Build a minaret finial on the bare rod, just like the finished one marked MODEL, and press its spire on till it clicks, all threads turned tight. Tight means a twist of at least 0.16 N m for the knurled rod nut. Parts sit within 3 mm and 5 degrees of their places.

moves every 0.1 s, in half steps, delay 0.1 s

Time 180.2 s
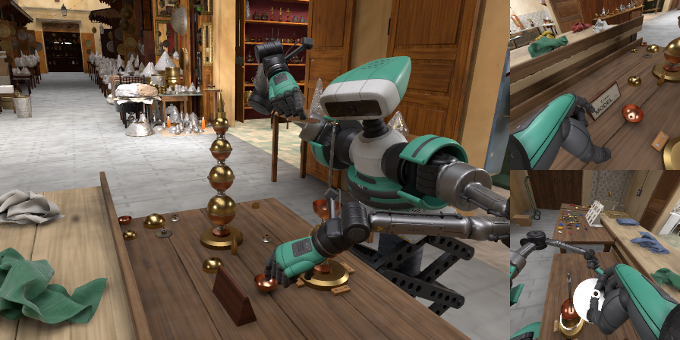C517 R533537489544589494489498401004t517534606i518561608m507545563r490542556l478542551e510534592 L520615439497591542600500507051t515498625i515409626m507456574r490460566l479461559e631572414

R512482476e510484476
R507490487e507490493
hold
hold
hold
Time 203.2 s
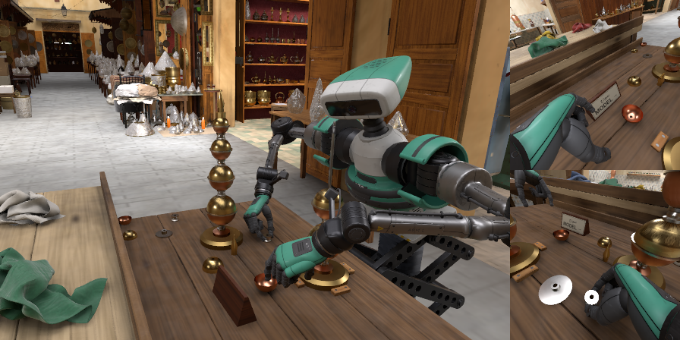C517 R512639534534587463426500433012t515526624i515562625m506544571r490540563l479539557e532574648 L520615439497591542600500507051t515498625i515409626m507456574r490460566l479461559e631571414

R504482499m500500497r500500497l500500498
R506464497t502512497i501488496m500500497r500500497l500500498
R514448491501494496500
R527440484504484490500m500500497r500501498l500501498
R539438477505476483500
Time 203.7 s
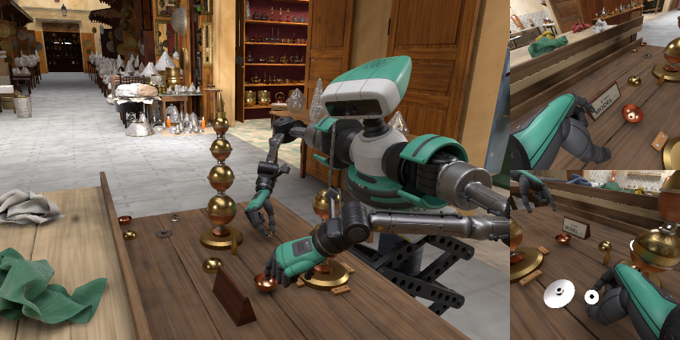C517 R514632533535586464427501432011t515527624i515562626m506544567r490540559l479539554e533573648 L521615439497591542600500507051t515498625i515409626m507456574r490460566l479461559e631571414

R549438470508472480500m500500497r500501498e457480469
R551434463507472482500e450472462
R549428459504474487500m500501498r500501499l500501499
R543418456501480493500
R535408453500484497500
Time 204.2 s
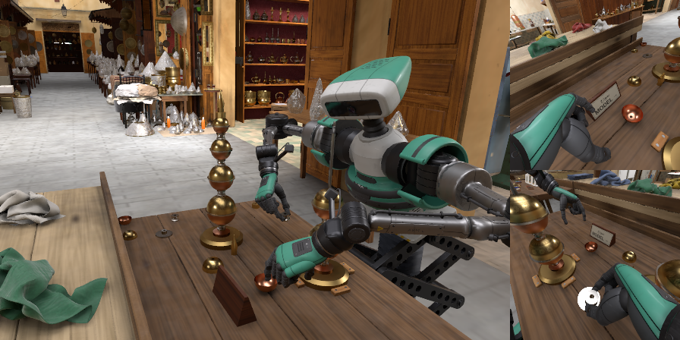C517 R528613524554582481448515416011t515527624i515562626m507545563r490541557l478541552e521566638 L520615439497591542600500507051t515498625i515409626m507456574r490460566l479461559e631572414

R525402452499488501500t502512497r499501499l500501499
R518400453497490506500
R514398455494494509500e474450455
R512398453493494507500e483446455
R511398455493494507500
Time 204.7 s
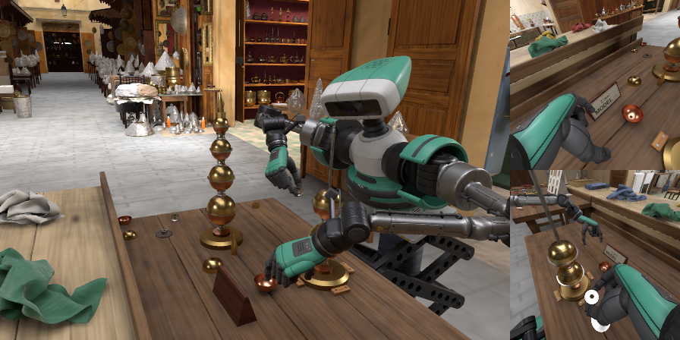C517 R533590513553584484454512412012t515527624i515562626m507545563r490542556l478542551e514556628 L520615439497591542600500507051t515498625i515409626m507456574r490460566l479461559e631571414

R509400456494494509500
R509398456493494507500
R511398455493492507500e495450448
R511398455493492507500
R509398453494490506500
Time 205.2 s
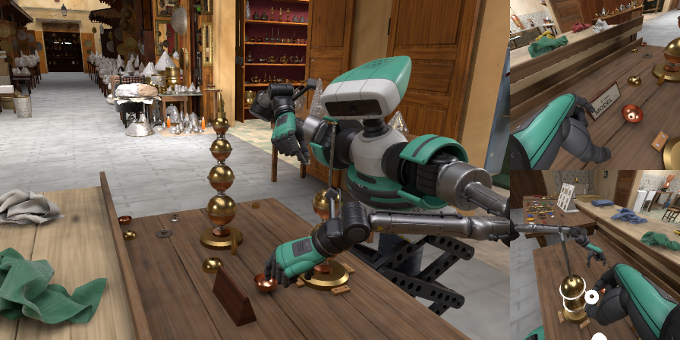C517 R536560500547587483460503408012t515527624i515562626m507545563r490542556l478542551e510540610 L520615439497591542600500507051t515498625i515409626m507456574r490460566l479461559e631572414

R508400455494488503500
R508404455497488500500e505460432
R508414460499488501500e509462436
R508428469499488501500e509472445
R505446477499492499500e510480459
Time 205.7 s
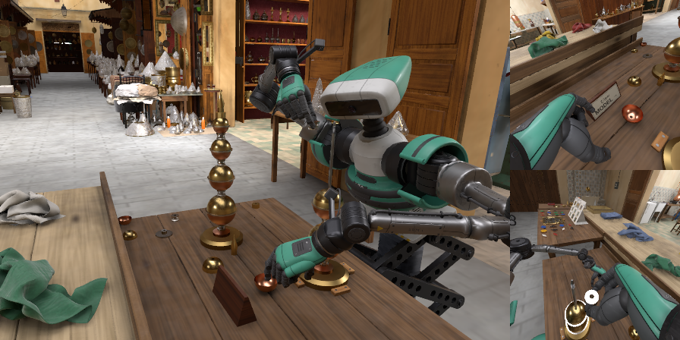C517 R538537489546587485469500405012t515527624i515562626m507545563r490542556l478542551e511532596 L520615439497591542600500507051t515498625i515409626m507456574r490460566l479461559e631571414

R503462483499496499500
R501478490
hold
hold
hold
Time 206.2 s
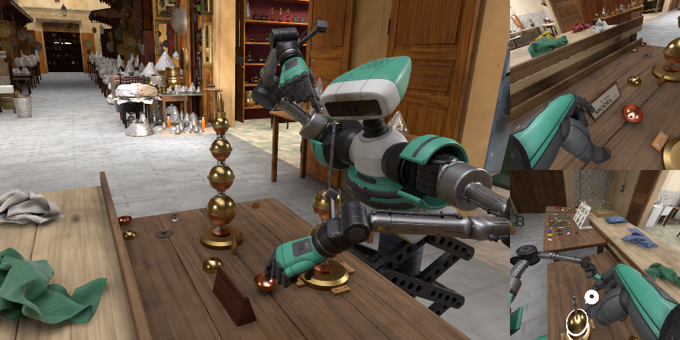C517 R539528485547587487474500404012t515527624i515562626m507545563r490542556l478542551e513529589 L521615439497591542600500507051t515498625i515409626m507456574r490460566l479461559e631572414

hold
hold
Re493510493
Re481528479
Re474542469
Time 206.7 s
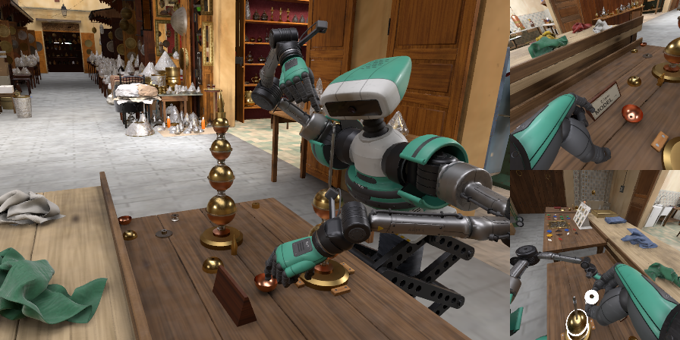C517 R539528485547587487473500404012t515527624i515562626m507545563r490542556l478542551e512529588 L521615439497591542600500507051t515498625i515409626m507456574r490460566l479461559e631572414

Re476544465
Re478546459
R501500501e481548454
Re485548449
R500502500e490546451 Le500498500
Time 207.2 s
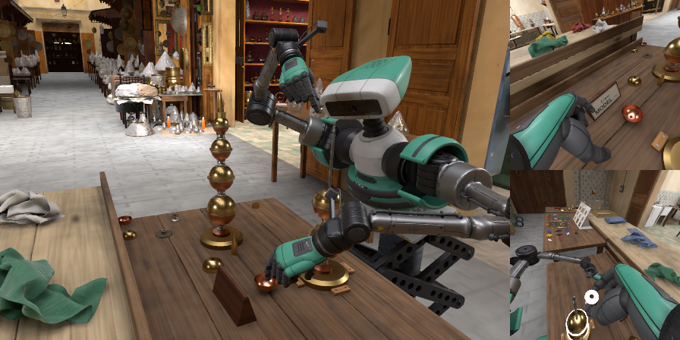C517 R539528485547587486473499404012t515527624i515562626m507545563r490542556l478542551e506542579 L521615439497591542600500507051t515498625i515409626m507456574r490460566l479461559e631572414

Re492542453
R499502499501500499500 Le500504500
hold
hold
hold
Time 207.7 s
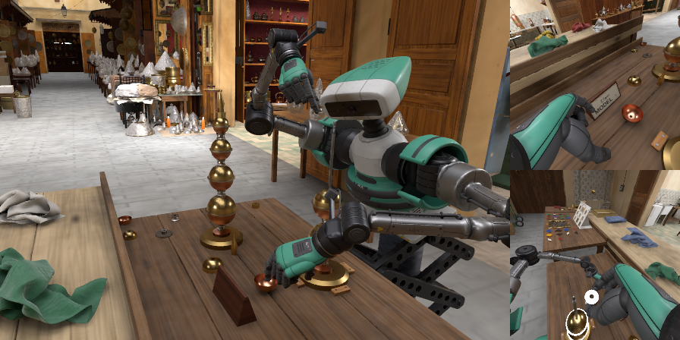C517 R539528485547587487473500404012t515527624i515562626m507545563r490542556l478542551e505548572 L521615439497591542600500507051t515498625i515409626m507456574r490460566l479461559e631572414

R517498497
R534500491503498500500
R545502488
R547504487
R534510491
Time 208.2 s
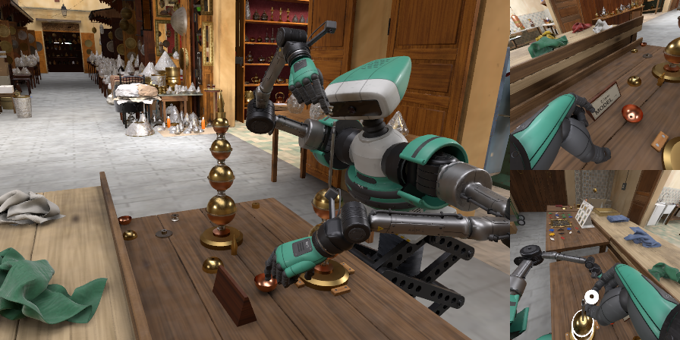C517 R547529483547587488474501403012t515527624i515562626m507545563r490542556l478542551e506547569 L521615439497591542600500507051t515498625i515409626m507456574r490460566l479461559e631572414

R516516496
R504520499
R500522500
R501530501
R501542501
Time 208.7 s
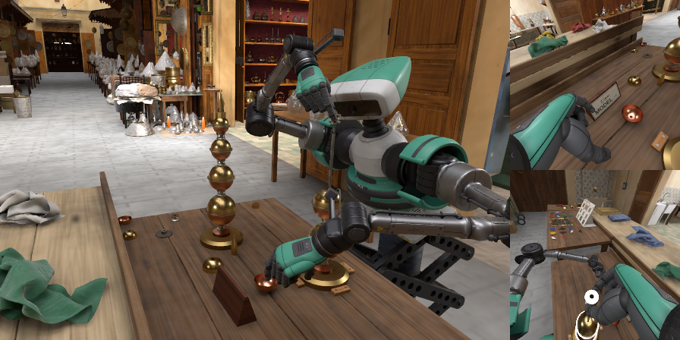C517 R549534482547587488474501403012t515527624i515562626m507545563r490542556l478542551e505549569 L520615439497591542600500507051t515498625i515409626m507456574r490460566l479461559e631572414

R500562500
R500580500e485548524
R500592500e485554530
R501596501e488558530
R499598501e490560527
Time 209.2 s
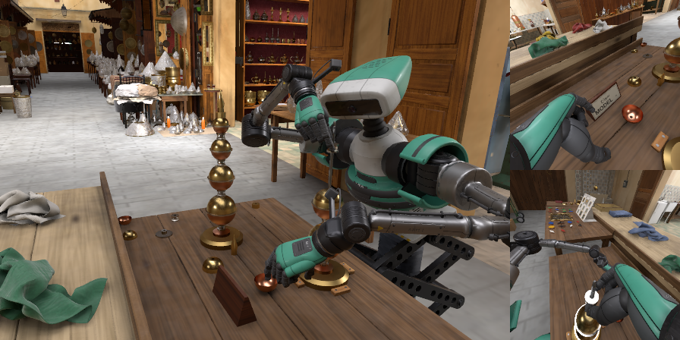C517 R549554482547587488474501403012t515527624i515562626m507545563r490542556l478542551e502560574 L521615439497591542600500507051t515498625i515409626m507456574r490460566l479461559e631571414

R500590500e493556524
R501574501e496544521
R501554501e499530516
R501536501e500520511
R500524500e499512507
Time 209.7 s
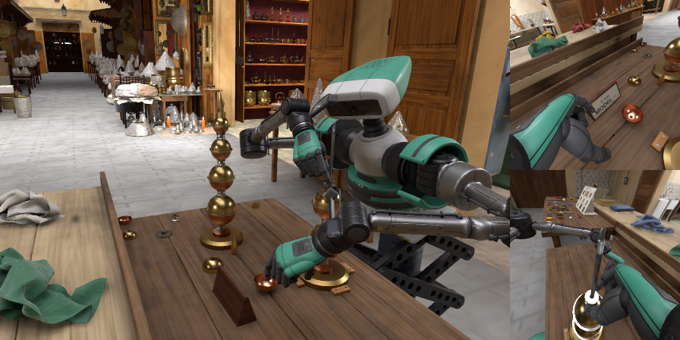C517 R549574482548587488474501403012t515527624i515562626m507545563r490542556l478542551e500573580 L520615439497591542600500507051t515498625i515409626m507456574r490460566l479461559e631572414

R500512500
hold
hold
hold
Rt501509498i501491498r500501500 L494508514
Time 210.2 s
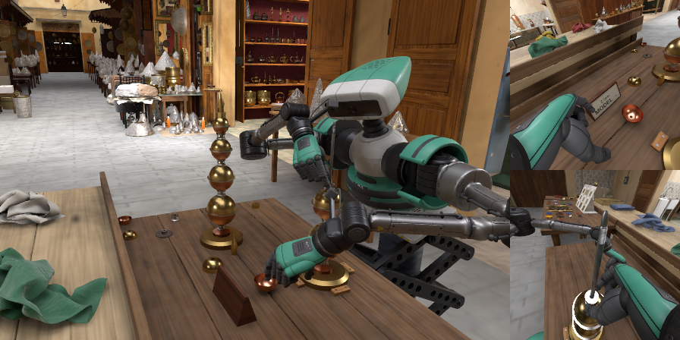C517 R549576482548587488474501403012t515527624i515562626m507545563r490542556l478542551e500575581 L521615439497591542600500507051t515498625i515409626m507456574r490460566l479461559e631572414

R500498500t500503499i500497499 L486516531
Rt500499500i500501500r500499500 L476526553
R496496501t500499500r500499500 L470534565
R484492504t500498500i500502500 L467540574500498500500
R468490510t500498500i500502500 L468538572
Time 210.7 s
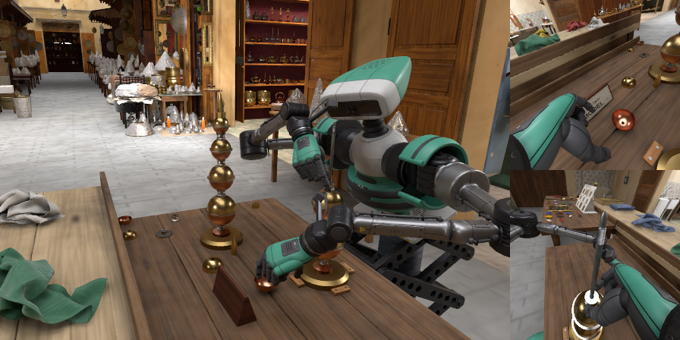C517 R548576482548587488474501403014t515525624i515564626m507545562r490542556l478542551e500575581 L515622451497591542600500507051t515498625i515409626m507456574r490460566l479461559e625574413

R454492522t500495500i500507500m500500502r500500501l500499501 L475528557
R445502530t500495500i500508500r500499504l501497503 L483518537
R451526544500496500500t500497500m500498507l500499504 L492508520501500501500
R461552557499494501500m500498508r500499507l501499503
R471570564499492501500m500499507l501499505
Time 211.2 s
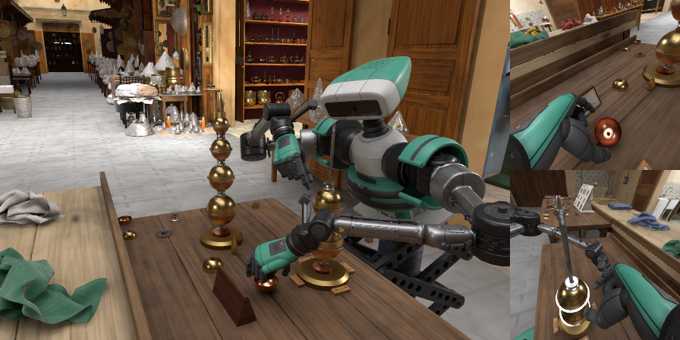C517 R535580492548587488476500403023t515520624i515573626m507543569r490540561l478540554e501581594 L510627462496590543600500507051t515498625i515409626m507456574r490460566l479461559e616576414

R477580561500492503500m500500505r500500504l501499504e523540585
R478588554500492503500r500500502l500500504e528534580
R479590550500494503500r500500502
R482594547500494503500
R483594543500492503500 L500500500
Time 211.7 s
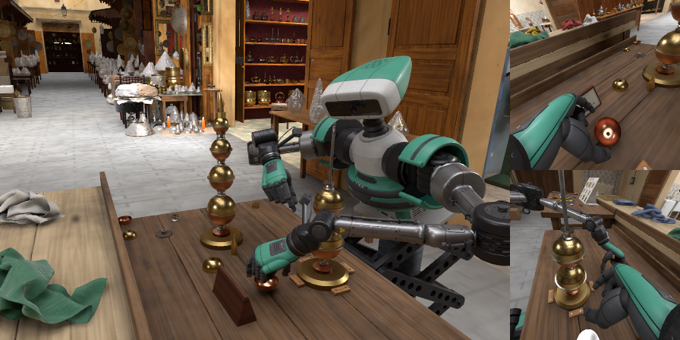C517 R529604506546588491483499402023t515520624i515573626m507543574r490540566l478539559e508591615 L510627462496590543600500508051t515498625i515409626m507456574r490460566l479461559e616576414

R485596541500492503500
R485596538500494503500
R485592535500494503500
R488584533499494501500
R492564526499496501500
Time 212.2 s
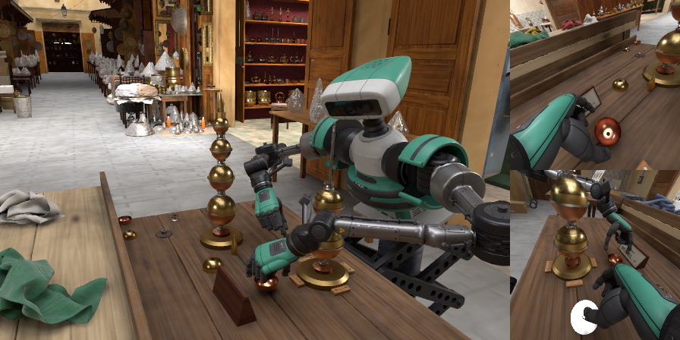C517 R525626515545589493489498401023t515520624i515573626m507543574r490540566l478539560e516596625 L510627462496590543600500508051t515498625i515409626m507456574r490460566l479461559e616576414

R495542517
R496520510501498501500
hold
R500500500
hold
hold
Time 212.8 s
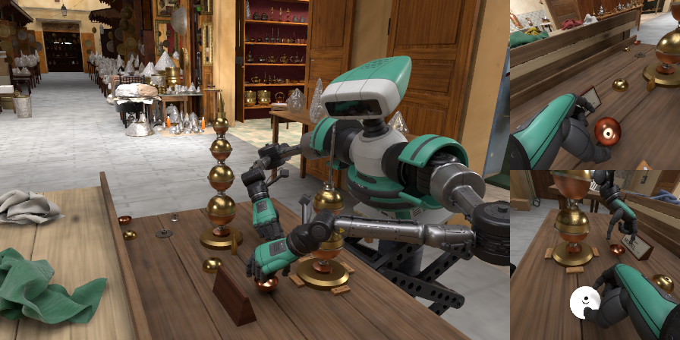C517 R524634519545589494491498400023t515520624i515573626m507543574r490540566l478539560e519597629 L510627462496590543600500508051t515498625i515409626m507456574r490460566l479461559e616576414

hold
L500508506
L499518510
L500530514
L500534517499500499500
L500532517
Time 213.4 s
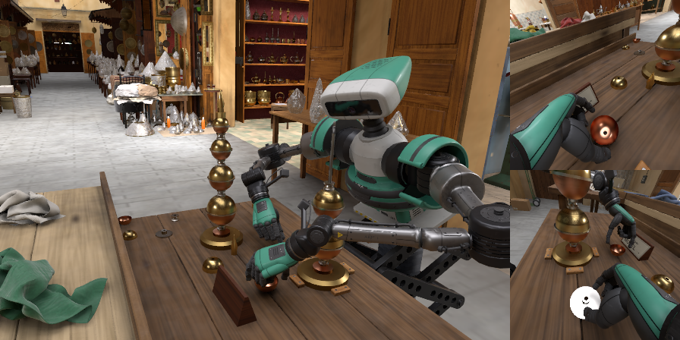C517 R524634519545589494491498400023t515520624i515573626m507543574r490540566l478539560e519597629 L510633465497591542600500507051t515498625i515409626m507456574r490460566l479461559e614578414

L499522513
L501512507
hold
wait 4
Rt500497501i500505501
Rt500487502i499515501
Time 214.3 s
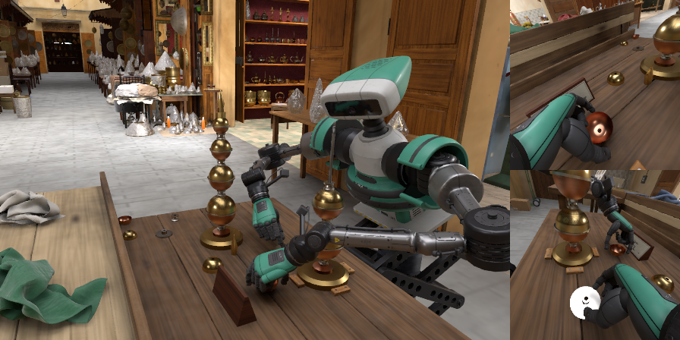C517 R524634519545589494491498400023t515520624i515573626m507543574r490540566l478539560e519597629 L510636466497591542600500508051t515498625i515409626m507456574r490460566l479461559e613579414

Rt500476501i500524500
Rt500474498i500524498
Rt500481497i501517497 L500500500
hold
hold
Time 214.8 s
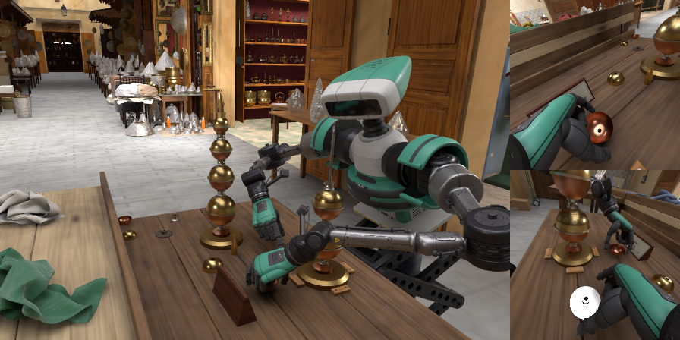C517 R524634519545589494491498400066t515492624i515602625m507543574r490540566l478539560e519597629 L510636466497591542600500508051t515498625i515409626m507456574r490460566l479461559e613579414

hold
hold
Rt500505501i499494501
Rt500511501i499487501 Lt500494500i499506500
Rt500514500i500484497 Lt500489500i499511500
Rt500512497i500486492 L501496501i500510500
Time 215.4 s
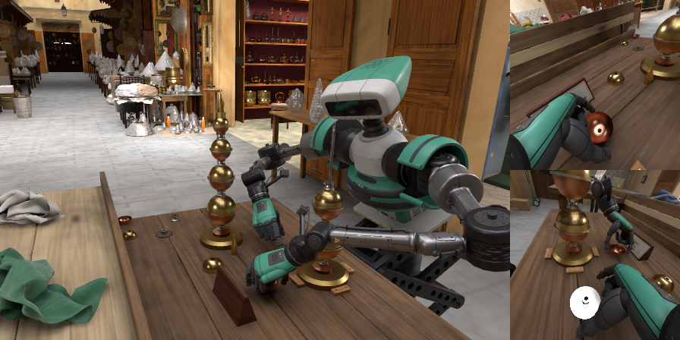C517 R524634519545589494491498400062t515494624i515598625m507543574r490540566l478539560e519597629 L510637466497591542600500508049t515497625i515410626m507456574r490460566l479461559e613579414

Rt500511491i501487485 L501480501t500490500i500510500
Rt501513483i501489486 L500458500t500501500i500501500
Ri502490491 L506430500500502500500t501497499i501505499m500500499r500500499l500500499
R500498500t501510491i501491497 L513406501500506500500t501492499i501509499m500500497r500500497l500500497
Rt501509497i501496500 L518394504500512500500t501489499i501509499l501500497e514466497
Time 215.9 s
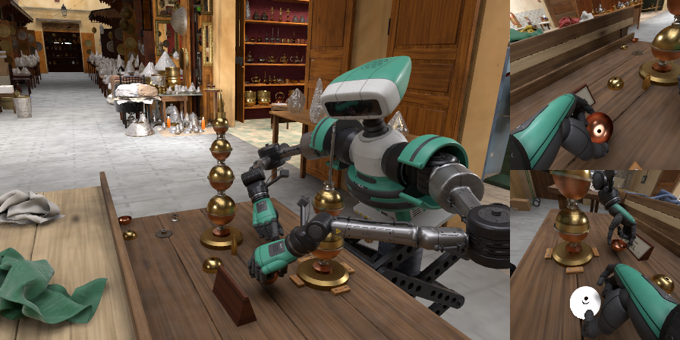C517 R524634519545589494491498400029t516515609i516575608m507543574r490540566l478539560e519597629 L510628466497591542600500507037t515489625i515419626m507456574r490460566l479461559e614577414

Rt500501500 L523390505501518499500t501486499i501512499m500500497r500500497e514466497
Rt500501499i501497499m500500499r500500499l501500499 L526388505501522499500m500500497r500500497l501499498e510470498
Rt500501500i500498500m500501500r500500501l501500500 L527388507500524500500m500500497l501500498
Rt500503500r500500501 L526388505500524500500t500488499m500500497r500500497l500500498
Rr500500501 L526388505501524499500m500500497r500499497l500500498
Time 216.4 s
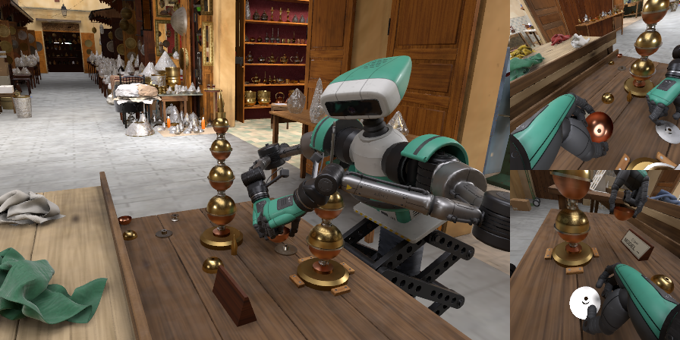C517 R524634519545589494491498400020t517521606i517569607m507543574r490540566l479539559e519597628 L517599467503591541600500491034t515487624i515420625m507456569r490460561l479460555e617569413

Rt500502499i500498499r500500499 L527388507501522499500
Rt500502500i500501500r500500499 L528390508501522499500t501488499m500500497r500499498l500499498e483468503
Ri500501500 L530390507501524499500
L533390507501524499500
L534392508500522500500m500499498r500499499l500499499
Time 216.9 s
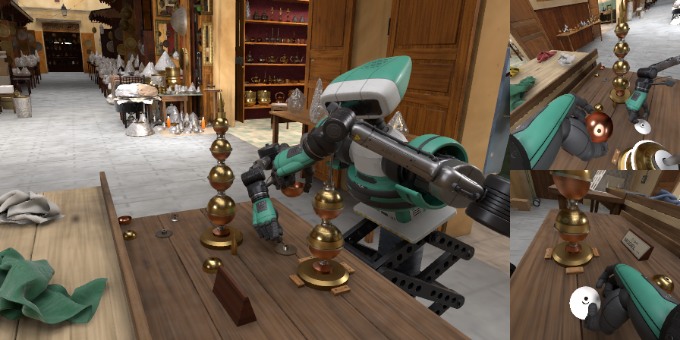C517 R524634519545589494491498400017t517524606i517569607m507544574r490540566l479539559e519597628 L525570469512591540596500471034t515487624i515420625m507456565r490459558l478460552e614562414

L534392508500522500500
L537392508501522499500e469460512
L538394510501522499500r500499499e470456516
L540398511500522500500e468454519
L537408508500520500500e470462519
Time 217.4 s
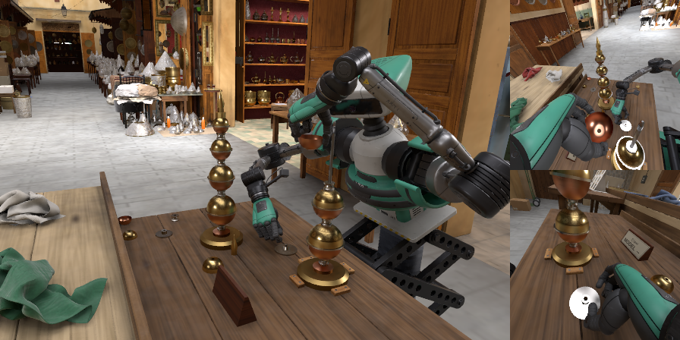C517 R524634519545589494491498400017t517525607i517570607m507544574r490540566l479539559e519597628 L536539471521591536587500451035t515487624i515420625m507455563r490458556l478459551e604550418

R500500500e496498501 L527428507501516499500e475468517
L518450504501512499500
L511474503500506500500
hold
hold
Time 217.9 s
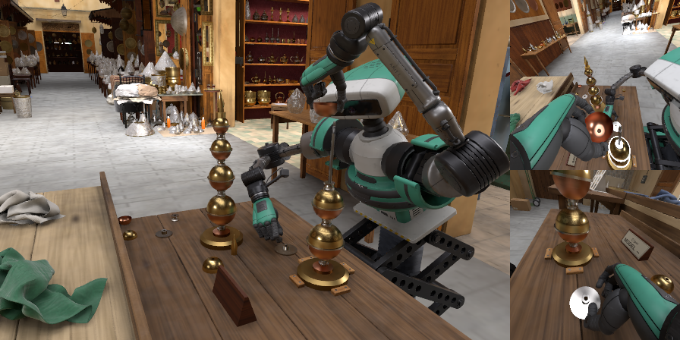C517 R524634519545589494491498400017t517525607i517570607m507544574r490540566l479539559e519596629 L542525472525591534581500442035t515487624i515420625m507455563r490458556l478459551e600545421

L500500500
L503500503
L513500515501500499500
L521502530
L530504541501500499500
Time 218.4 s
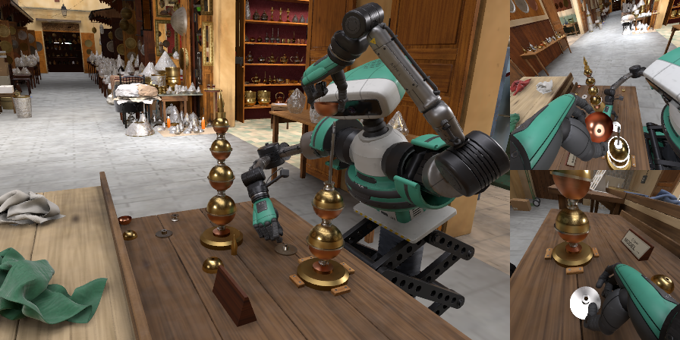C517 R524634519545589494491498400017t517525607i517570607m507544574r490540566l479539559e519596629 L543525473525591534581500442035t515487624i515420625m507455563r490458556l478459551e601545420

L533506544503500500500
L523510531503500500500
L513518515
L504522504501500499500
L501526501
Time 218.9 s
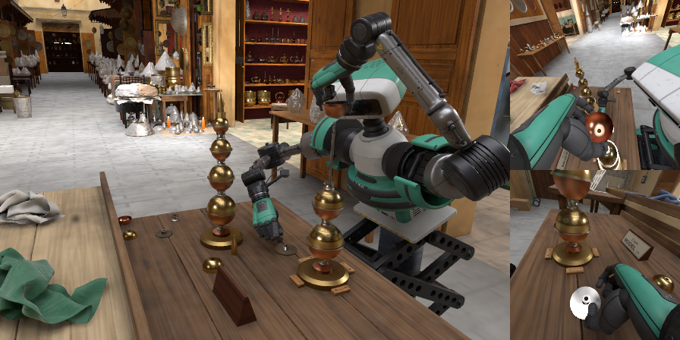C517 R524634519545589494491498400017t517525607i517570607m507544574r490540566l479539559e519596629 L549529482526590536581500442035t515487624i515420625m507455563r490458556l478459551e605548418

L500536500e523514491
L500550500t502488499
L501574499
R501500499 L501594499
R504510499 L500604500
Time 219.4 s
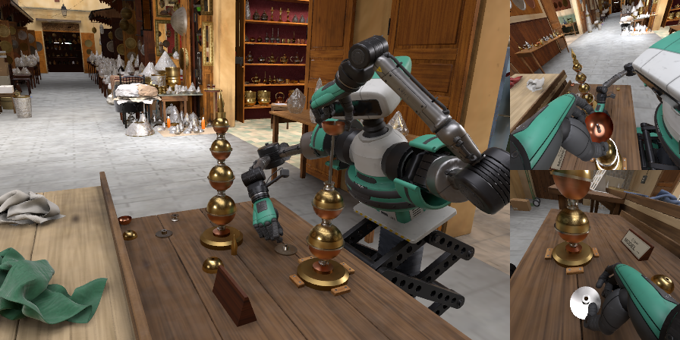C517 R524634519545589494491498400017t517525607i517570607m507544574r490540566l479539559e519596629 L549541482526590536581500442035t516487624i515420625m507455563r490458556l478459551e610553416

R510520498 L500602500
R514532500 L500586500
R518538498 L501564501e534516497
R516534498 L501544501
R513524498499500501500 L501526499
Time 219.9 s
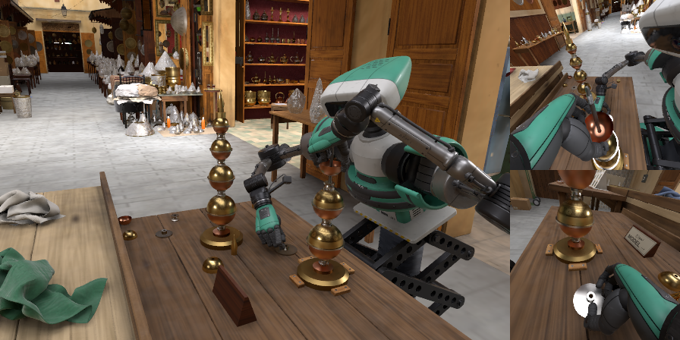C517 R527641518545589494491498400017t517525607i517570607m507544574r490540566l479539559e520599628 L549565482526589536581500442035t516487625i515420625m507455563r490458556l478459551e620563414

R507514499 L501512499
R504508501
Rt500499501 L500500500
hold
Rt500501501i500498500 Lt500491499i500509499
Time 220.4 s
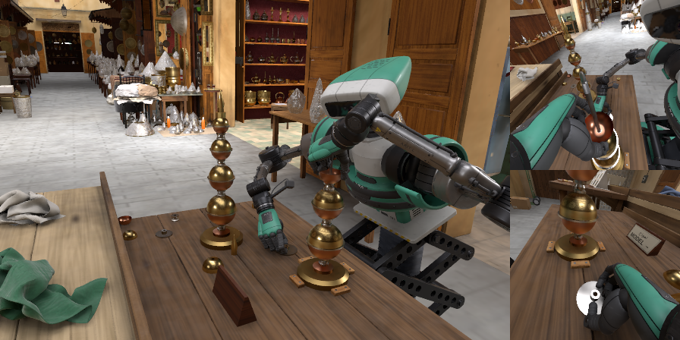C517 R528643518545589493491497400016t517525605i517570607m507544574r490540566l479539559e520600629 L549569482526590536581500442035t516487625i515420625m507455563r490458556l478459551e622563414

Rt501507501i501492500 L500498500t500497500i500503500
Rt500507502i500496501 L500496500t500501500i500499500
Rt500503500i500497499m500500499r500500499l500500499 Lt500501500
Rt500506498i501494497m500500497r500500497l500500497 L497498497t500502500i500498500
Rt500508497i501491496 L490494487t500502500i500498500
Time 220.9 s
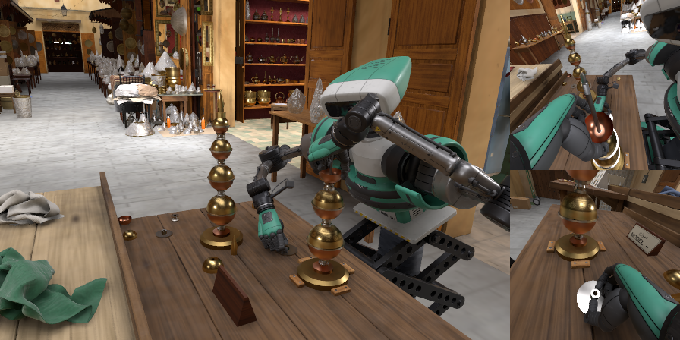C517 R528643518545589493491497400008t518531605i518564607m507544574r490540566l479539559e520600629 L549569482526590536581500442037t516489625i515418625m507455563r490458556l478459551e622563414

Rt500508498i501492497m500500497r500500497l501500497 L481490473t500504500i500496500
R500504500t500508498i501492497m500500497r500500497 L470490459t500503500
Rt500508498m500500497l501501498 L461498451500498500500t500501500m500501504r500502502l500501502
Rt500509497i502491496m500500497r500500497l500500498 L454516450501492499500m500502507r500502506l500501503
R500502500m500500497l500500498 L450538451504486499500m500502507l501503504
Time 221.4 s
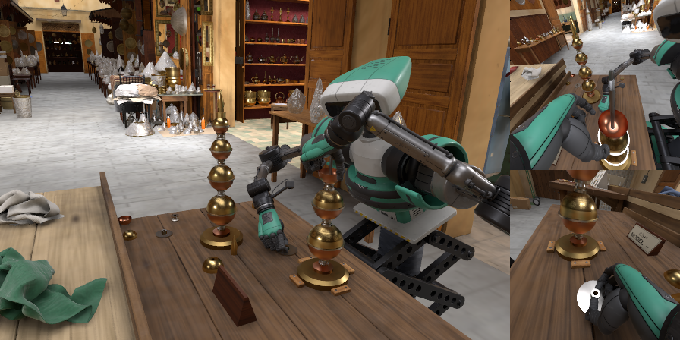C517 R528643518545589493491497400004t519533605i518561606m507544569r490540561l479540555e520600629 L543567474526589536582500442043t516492625i515414625m507455563r490458557l478459552e618564414

R500492500m500500497r500501497l500500498 L446556452506478500500m500500506l501501505
R501476499 L444566451506472497500m500499505r500500502
R500454497t500510496i501490495m500500497r500501498l500501498 L444568454506470497500r500500502l500499503e506512500
R500440497 L444570454507470499500r500500502l500500502
R501426493 L444570454507470499500r500500502
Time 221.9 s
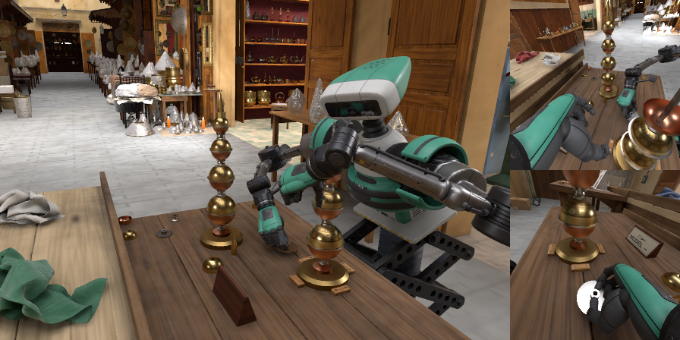C517 R528637517545589493491497400004t518534605i518562607m507544564r490541557l479540552e519597628 L526583461519586547592501462042t516492625i515414625m507456574r490460563l479460558e618569413

R504418487i502489495m500501499r499501499l500501499 L446572452507470499500r500500502
R506410483 L446566455507472499500
R507408482e471478475 L452560461506474497500
R505406480t501510495r500502499e470474471 L464546471504480499500
R505406480 L476530479503486500500
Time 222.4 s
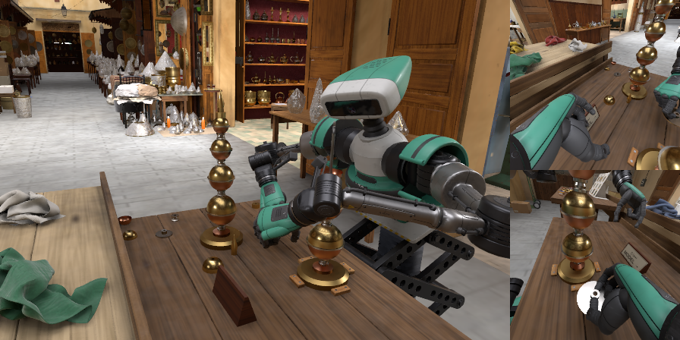C517 R529617514544589493491497400004t518534606i518561608m507545562r490542556l478542551e514593624 L513599450509583556599500484042t516492625i515414625m507456574r490460566l479461559e615573413

R505406480 L487512490
R505408480
R505406480
R507406479
R507406479
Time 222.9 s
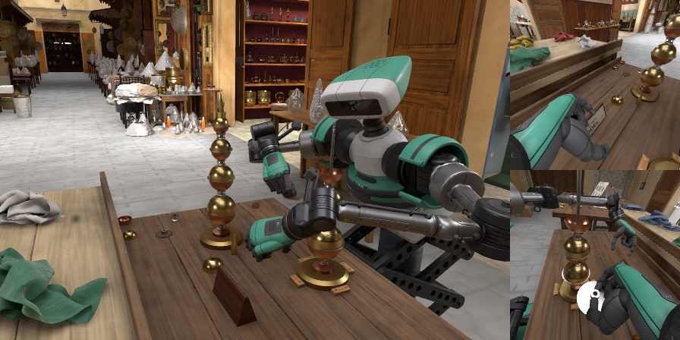C517 R531590509544589494491498400004t518534606i518561608m507545562r490543556l478542551e505585610 L509603448506582557599500490042t516492625i515414625m507456574r490460566l479461559e614574414

R507408479e477454452
R507408476
R507410473
R508410469499502499500
R511412466
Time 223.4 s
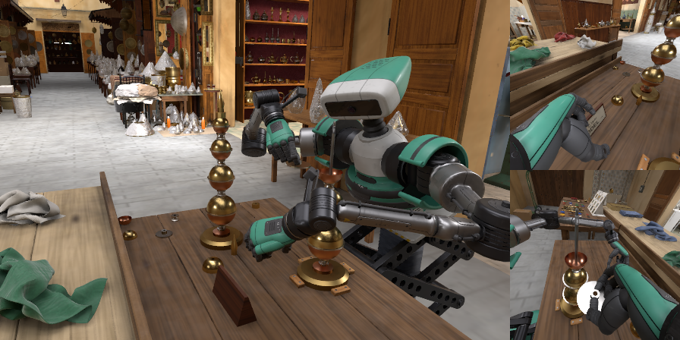C517 R533565502544589494490498400004t518534606i518561608m507545562r490543556l478542551e500572595 L509603447506582557599500490042t516492625i515414625m507456574r490460566l479461559e614574414

R512414462500500500500
R512416459
R512422456
R512428456e514440446
R512438459
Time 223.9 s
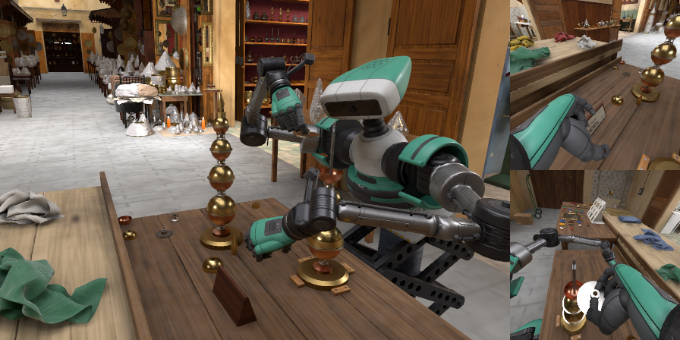C517 R536543491544589494490498400004t518534606i518561608m507545562r490543556l478542551e502557578 L509603447506582557599500490042t516492625i515414625m507456574r490460566l479461559e614574414

R511448463
R508462472
R505472480
R503486491
R501494499
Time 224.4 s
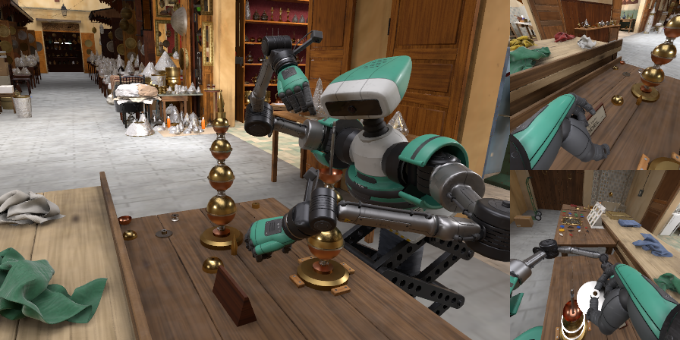C517 R538533483544589494490498401004t518534606i518561608m507545562r490543556l478542551e505549571 L509603447506582557599500490042t516492625i515414625m507456574r490460566l479461559e614574414

hold
hold
R516500498499500499500
R533500498499500496500
R549498498499500496500
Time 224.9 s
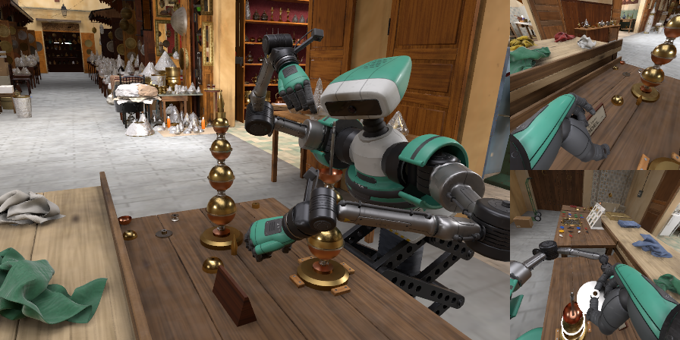C517 R540533483545589493490498401004t518534606i518561608m507545562r490543556l478542551e505549570 L509603447506582557599500490042t516492625i515414625m507456574r490460566l479461559e614574414

R554498497500500494500
R544506498
R525514500500500497500
R510520501
R503522500
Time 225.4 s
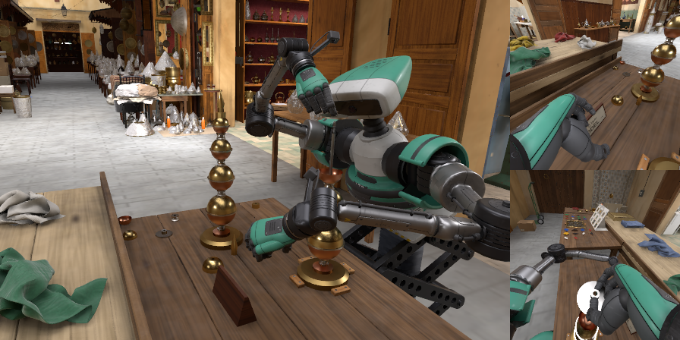C517 R550534482548588493490498401004t518534606i518561608m507545562r490543556l478542551e505550569 L509603447506582557599500490042t516492625i515414625m507456574r490460566l479461559e614574414

R501528501e493514513
R500536500
R499556501
R500574500
R500586500
